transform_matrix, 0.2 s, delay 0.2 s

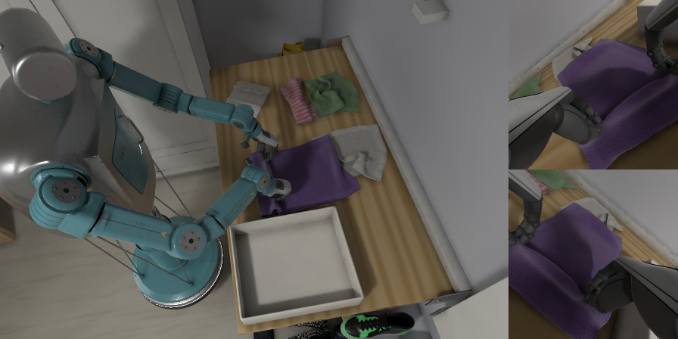R 532 -89 827, -24 12 -96, 97 1 -24, 0, tips 16 42 123, 21 56 125, 5 55 123. L 532 83 826, -24 -11 -96, -97 0 24, 1, tips 16 -39 124, 22 -55 125, 4 -55 124. Base. Camera 465 -670 1915, 1 55 -84, 98 -18 -11
right matrix: 0.021 0.972 -0.235 0.532 0.993 0.007 0.120 -0.089 0.118 -0.236 -0.965 0.827; gripper: 0.000; thumb: 0.016 0.042 0.123; index: 0.021 0.056 0.125; middle: 0.005 0.055 0.123
left matrix: 0.030 -0.970 -0.240 0.532 -0.993 -0.003 -0.114 0.083 0.110 0.242 -0.964 0.826; gripper: 0.001; thumb: 0.016 -0.039 0.124; index: 0.022 -0.055 0.125; middle: 0.004 -0.055 0.124
base: 0.000 0.000 0.000

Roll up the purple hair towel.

right matrix: 0.030 0.972 -0.235 0.531 0.993 -0.001 0.122 -0.090 0.118 -0.237 -0.964 0.828; thumb: 0.017 0.053 0.119; index: 0.021 0.047 0.122; middle: 0.005 0.053 0.123
left matrix: 0.030 -0.971 -0.238 0.531 -0.994 -0.003 -0.113 0.084 0.109 0.240 -0.965 0.828; gripper: 0.000; thumb: 0.017 -0.053 0.118; index: 0.021 -0.046 0.122; middle: 0.005 -0.054 0.123
